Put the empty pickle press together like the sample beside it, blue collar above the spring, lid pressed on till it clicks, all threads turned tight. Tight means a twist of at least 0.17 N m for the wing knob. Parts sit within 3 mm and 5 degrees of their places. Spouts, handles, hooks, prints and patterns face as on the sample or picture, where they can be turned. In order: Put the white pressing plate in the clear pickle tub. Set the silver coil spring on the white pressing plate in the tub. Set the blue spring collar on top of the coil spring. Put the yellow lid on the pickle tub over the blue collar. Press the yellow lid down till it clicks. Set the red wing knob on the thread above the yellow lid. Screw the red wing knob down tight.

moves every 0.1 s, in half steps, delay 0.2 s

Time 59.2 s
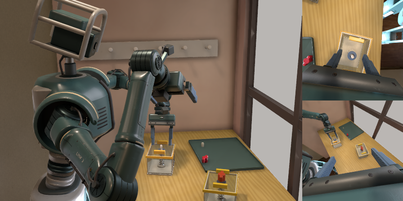C514 R514565501537561570592488462110e476593423 L510640610497595468401502514058e457584678

L596518528519498498500
L602526530521498497500e574506466
L601528532521500497500
L601528532521500497500
L599530531519498496500
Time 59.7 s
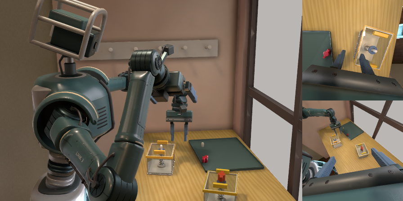C514 R514565501537561570592488462110e476593423 L533642617498598482401501513044e475586670

L592532530519498496500
L576536526517500496500
L549536518511500496500
L525532508507500497500
L507520504
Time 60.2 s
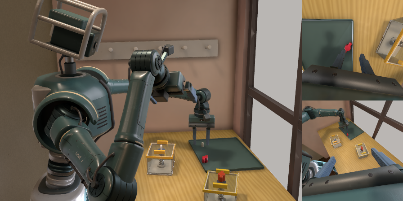C514 R514565501537561570592488462110e476593423 L556650624501600498401501513044e489589658

hold
hold
hold
L501516496
L501534494500498500500
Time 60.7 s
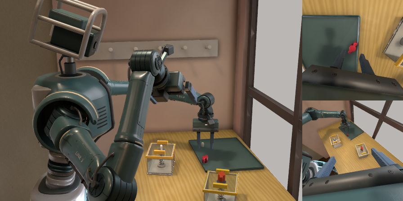C514 R514565501537561570592488462110e476593423 L558653624501600500401501513044e490590657

L501550494
L500554498
L498544500
L498530500
L500514500
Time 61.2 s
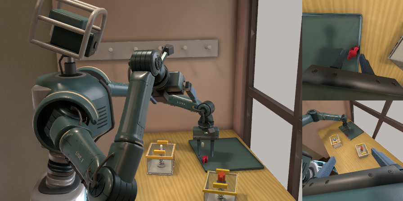C514 R514565501537561570592488462110e476593423 L558664623501600500401501512044e491595655

hold
hold
L500500500500500500476
hold
hold
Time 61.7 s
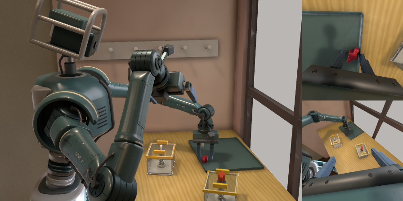C514 R514565501537561570592488462110e476593423 L558666623501600500401501512039e491596655

hold
hold
hold
L500500500500500500494
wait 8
L500486500
L500468500500498500500
L494446499500492500500
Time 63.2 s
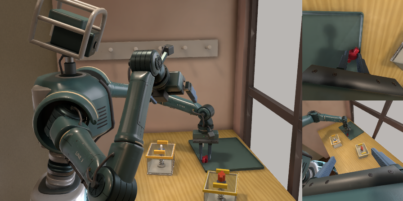C514 R514565501537561570592488462110e476593423 L558665623501600500401501512025e491595655

L484432498500482500500
L470430495500472500500
L458436494500466502500
L448446492500464502500
L443452491500462500500
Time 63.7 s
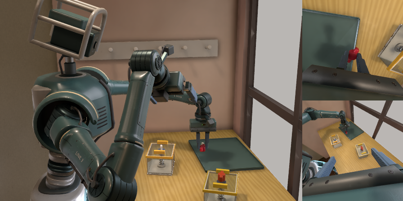C514 R514565501537561570592488462110e476593423 L552649623501600500400501493025e487589661

L435462489500462500500
L430468490500462502500
L429474490500462502500e463482526
L427478489500462502500
L427482487500462500500
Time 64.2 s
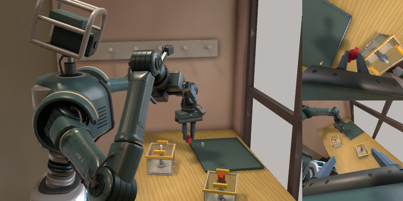C514 R514565501537561570592488462110e476593423 L535639620501600500408502460025e477585669

L427484487500462502500
L427486489500462502500
L425488489500462502500
L425492489500462500500
L429496488500466500500
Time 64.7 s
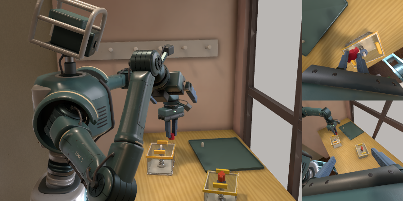C514 R514565501537561570592488462110e475593423 L516635617501600500427501432025e467583675

L446506492500478500500
L468512495500488502500
L486512497
L496504499
hold
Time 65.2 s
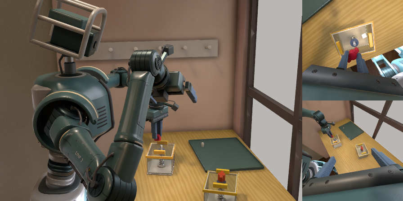C514 R514565501537561570592488462110e475593423 L504637615501600500441501419025e460583677

hold
L507502497500486500500
L512504493500472500500
L515504487500464500500
L518504486500464498500
L517506488500464498500
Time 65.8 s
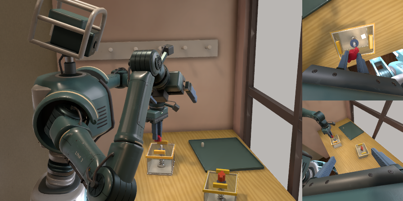C514 R514565501537561570592488462110e475593423 L506637614501600500454500411025e463584676

L514508491498464500500
L510510494498464500500
L505510497500466500500
L500512498500472500500e502496500
L500512500500480500500
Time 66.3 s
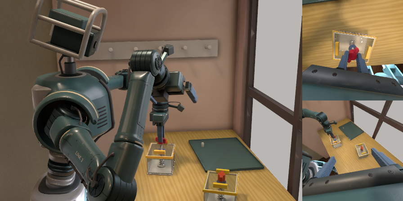C514 R514565501537561570592488462110e475593423 L509639612502600499482500402025e466585675

L500510502500476500500
L500508500500468500500
L500506500500472500500
L500506500500482500500
L500508500500492500500
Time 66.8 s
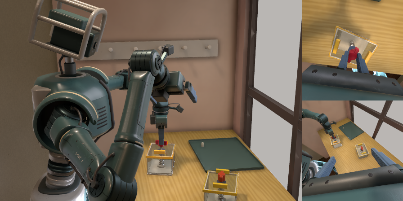C514 R514565501537561570592488462110e476593423 L509642612502600500509499400025e466585675

L498512500
L500510500
L500506500500500500500
hold
hold
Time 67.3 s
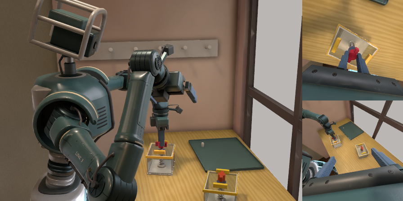C514 R514565501537561570592488462110e476593423 L509643612502600500513499401025e466586675

L500506500500530500500
L498506501500560500500
L498504501500588500500
L498504501500606500500
L498506501502614500500
L498506501502616500500
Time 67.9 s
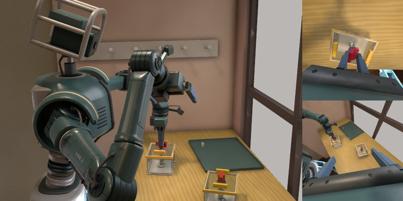C514 R514565501537561570592488462110e476593423 L509643612502600499468500405025e466586675

L498504501502618500500e502490500
L498504501502616500500
L498504501502616500500
L500504502500616500500
L500504502500618500500
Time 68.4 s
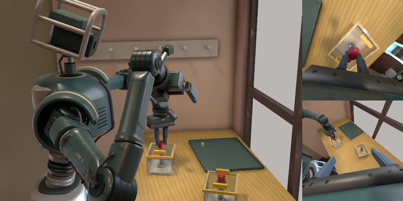C514 R514565501537561570592488462110e476593423 L509643612502600500401502489025e466584675

L500504502500618498500
L500504502500616498500
L500504502500616498500
L501504502502616500500e502496500
L501504502502616500500
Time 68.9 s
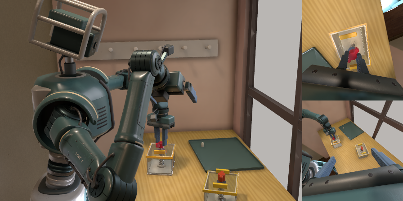C514 R514565501537561570592488462110e476593423 L509643612502600499432502573025e466585675

L502504500500616500500
L500504500500616498500
L500504500500616498500e500494500
L500504500502614499500
L500504500502592500500
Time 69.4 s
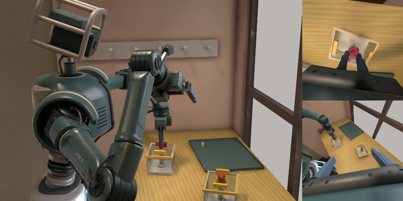C514 R514565501537561570592488462110e476593423 L509643612502600499536500593025e466584675

L500502500502562500535
L500502500500528500500
L500502500500496500500
L500500500500448500500
L500498500500410500500
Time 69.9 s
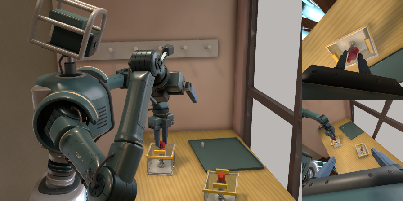C514 R514565501537561570592488462110e476593423 L509643612502600499573499569045e466583675

L500500500500392500500
L500500500500388500500e502498499
L500500500500388500500
L500500500498388500500
L500500500498388500500
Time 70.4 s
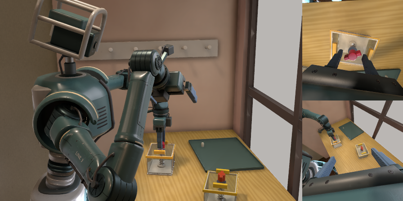C514 R514565501537561570592488462110e476593423 L509643612502600500490500600060e467584675

L500500500500388500500
L500500500500388502500
L500500500498388501500e500500498
L500500500498388500500
L500500500500388500500
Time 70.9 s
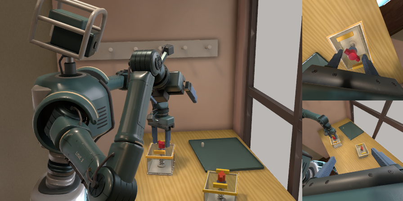C514 R514565501537561570592488462110e476593423 L509643612501600500416501554060e466585675

L500500500500388500500
L500500500500388500500e502498499
L500500500500388500500
L500500500500388500500
L500500500498388500500
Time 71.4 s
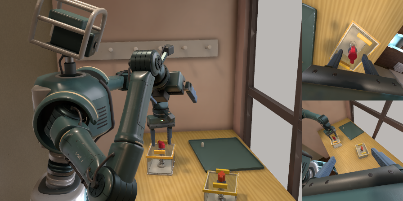C514 R514565501537561570592488462110e476593423 L509643612502600500414501448060e466585675

L500500500498388500500
L500500500500388500500
L500500500500386502500e502498499
L500500500500388502500
L500500500500388500500
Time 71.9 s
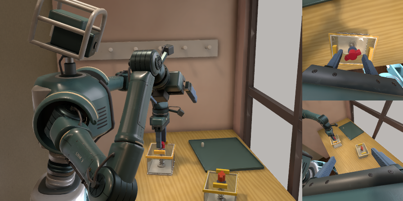C514 R514565501537561570592488462110e476593423 L509643612502600500488500401060e466586675

L500502500500388500500
L500500500500388500500
L500500500500388500500e500498502
L500500498500388500500
L500500500498388500500
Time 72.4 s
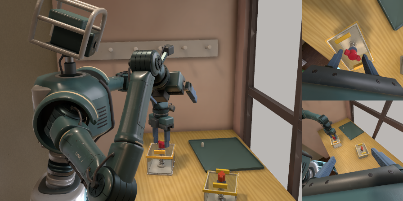C514 R514565501537561570592488462110e476593423 L509643612502600500578499437060e466586675

L500500500498392500477
L500500500500410500500
L500500500500432502500
L500500500500462502500
L500500500500486500500
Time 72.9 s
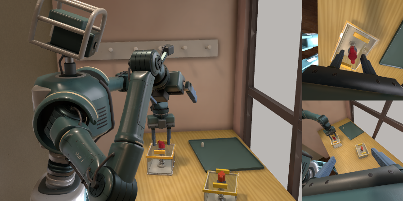C514 R514565501537561570592488462110e476593423 L509643612502600500596498527037e466587674

hold
hold
L500500500500530500483
L498500500500562500500
L498502500500586500500e500490502
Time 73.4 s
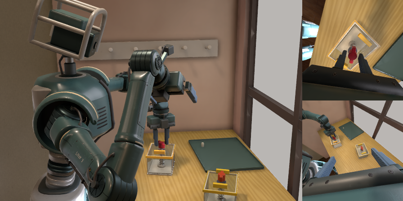C514 R514565501537561570592488462110e476593423 L509643612502600500595498532037e466587674

L498504500500600500500
L500504500500608500500
L498504500500608500494
L498504501500608500500
L498504501500610500500
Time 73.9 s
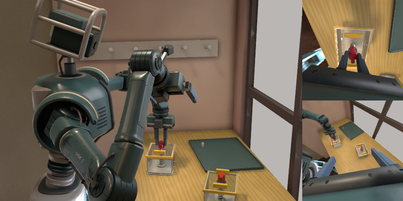C514 R514565501537561570592488462110e476593423 L509643612502600499582498443025e466586675

L498504501502610499500
L498504501502610499500
L498504501500608500500e500492500
L498504501500608500500
L498504501502610500500
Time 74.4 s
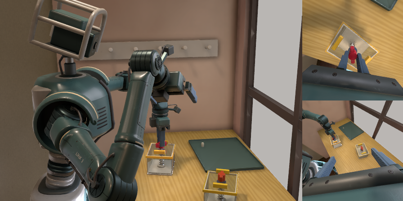C514 R514565501537561570592488462110e476593423 L509643612502600500508499400025e466586675

L498504501502610500500
L500504502502608500500
L500504502502608500500
L500504502500608500500
L500504502500610500500e500496500
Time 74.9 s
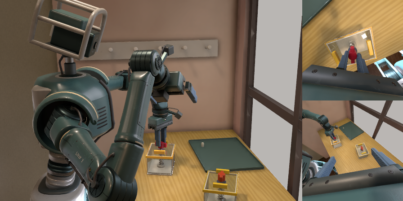C514 R514565501537561570592488462110e476593423 L508643612501600500416501446025e466585675

L500504502502608499500
L500504502502608499500
L500504502500610498500
L500504500500610500500e502494499
L500504500500608500500
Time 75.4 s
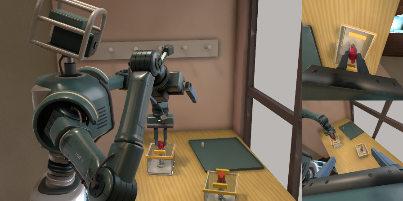C514 R514565501537561570592488462110e476593423 L508643612502600500408502540025e466585675

L500504500500608500500
L500504500500608498500
L500504500500610498500
L500504500500610500500
L500504500500608500500
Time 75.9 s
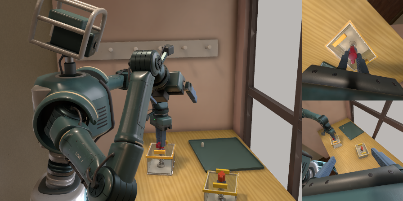C514 R514565501537561570592488462110e476593423 L508644612502600500472501596025e466584675

L500504500500608500500e502494499
L500504500500604500500
L500502500502586500500
L500500500500556498535
L500500500500502500500
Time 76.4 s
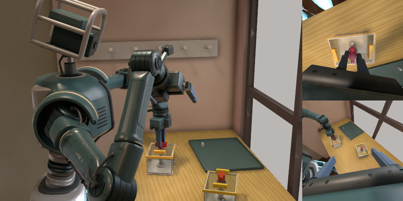C514 R514565501537561570592488462110e476593423 L508644612502600499562500579025e466583675

L500500500500452500500
L500500500500418500500
L500500500500400500500
L500500502500394500500e500498500
L500500500500392500500
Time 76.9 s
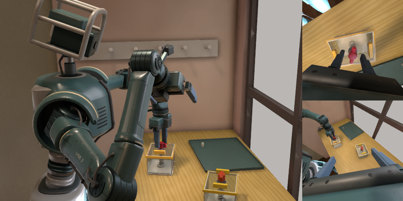C514 R514565501537561570592488462110e476593423 L508644612502600500531500595060e466584675

L500500500500392500500
L500500500500392502500
L500500500498392500500
L500500500498392500500
L500500500500394500500e500496502
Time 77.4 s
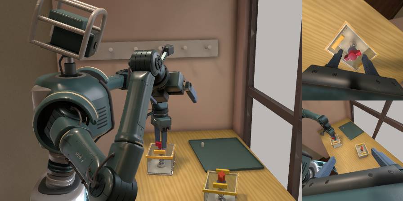C514 R514565501537561570592488462110e476593423 L508644612502600500439501579060e466585675

L500500500500392502500
L500500500500392500500
L500500500500392500500
L500500500500392500500
L500500500498392500500
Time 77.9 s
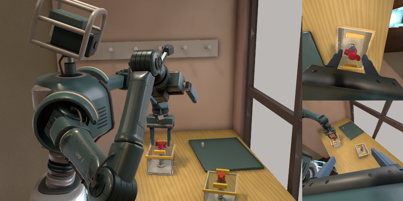C514 R514565501537561570592488462110e476593423 L508644612502600500400502504060e466585675

L500500500498392500500
L500500500500392500500e500496502
L500500500500394500500
L500500500500396500477
L500502500500412500500
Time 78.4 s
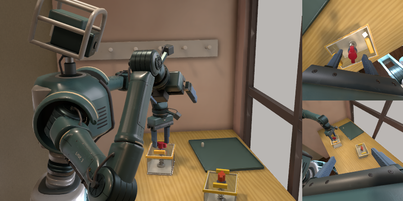C514 R514565501537561570592488462110e476593423 L508644612502600500440501420060e466585675

L500500500500434500500
L500500500500464500500
L500500500500486500500
hold
hold
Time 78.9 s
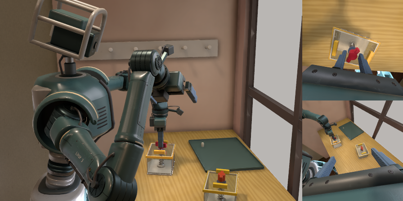C514 R514565501537561570592488462110e476593423 L508644612502600500495500400037e466586675

hold
hold
L500500500500530500483
L500500500500560500500
L500502500500586500500
L500502502500600500500e500492500
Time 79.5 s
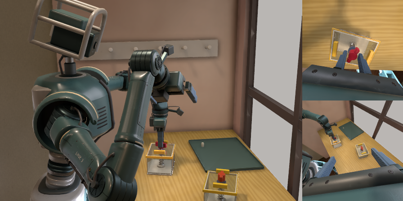C514 R514565501537561570592488462110e476593423 L508644612502600500468500405025e466586675

L500502502500608500500
L500502502500610500494
L500502500502608500500
L500504500502608500500
L500504500500610500500
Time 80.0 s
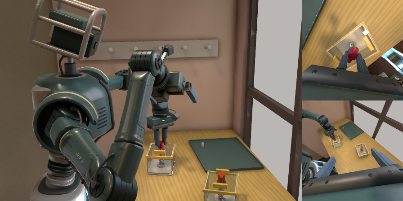C514 R514565501537561570592488462110e476593423 L508644612502600500407501463025e466585675

L502502500500610500500
L502504500500608500500e502490500
L502504500500608498500
L502504500500610498500
L502504500500610498500
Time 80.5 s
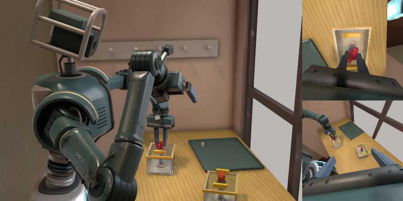C514 R514565501537561570592488462110e476593423 L508644612501600500417501556025e466584675

L502502499500610500500
L502502499500610498500
L500502498500610498500
L500502500500610500500
L500502498500610500500
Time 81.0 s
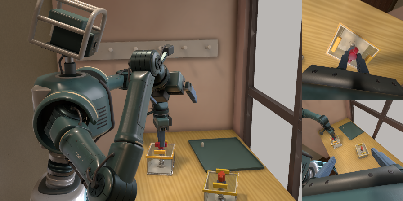C514 R514565501537561570592488462110e476593423 L509644612502600500512500599025e466584675

L500502498500604498500e502494499
L500502498500584498500
L500500500500558500535
L500500500500522500500
L500500500500484498500
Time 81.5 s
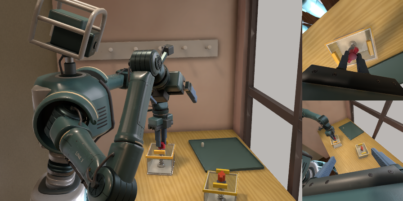C514 R514565501537561570592488462110e476593423 L509644612501600499575500566033e466583675

L500500500500440498500
L500500500500408500500
L500500500500392502500
L500500500500390502500e502496500
L500500500500388500500
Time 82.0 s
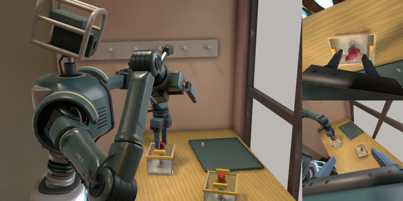C514 R514565501537561570592488462110e476593423 L508644612502600500527500596060e466584675

L500500498500388500500
L500500498498390500500
L500500500498390500500
L500500502500388500500
L500500500500388500500
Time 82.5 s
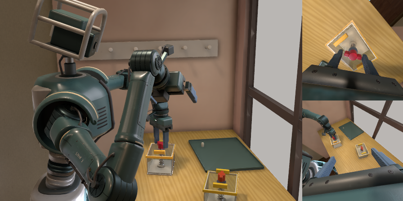C514 R514565501537561570592488462110e476593423 L509644612502600499433502575060e466584675

L500500500500388500500e502498499
L500500500498390501500
L500500500498390500500
L500500500500388500500
L500500500500388500500
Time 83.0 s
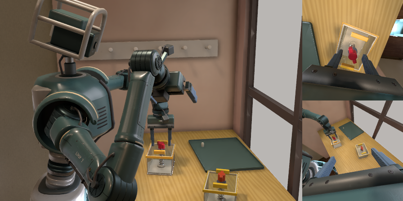C514 R514565501537561570592488462110e476593423 L509644612502600499401502485060e466585675

L500500500500388500500
L500500500500390500500e500498502
L500500500498390500500
L500500500498388500500
L500500500500388502500
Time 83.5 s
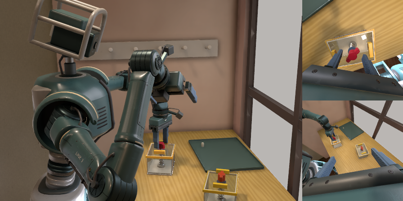C514 R514565501537561570592488462110e476593423 L509644612502600500460501408060e466585675

L500500500500390502500
L500500500500390500500
L500500500500388500500e500494502
L500500500500388500500
L500500500500388500500
